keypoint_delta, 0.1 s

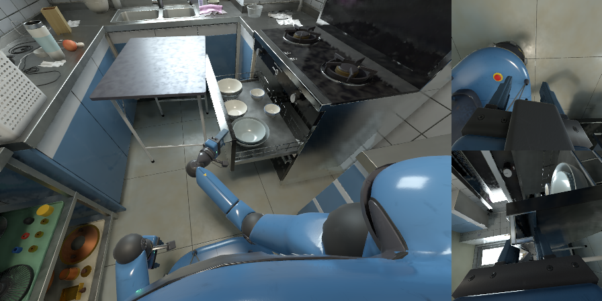R -6 583 534, 54 0 84, 0 100 0, 33. L -268 750 62, -1 100 2, 0 -2 100, 60. Base. Head -15 53. Camera 821, 0 80 60, 100 0 0

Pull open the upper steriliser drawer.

R487500495499475501499529499 L498501500501500500501500500 B500500501
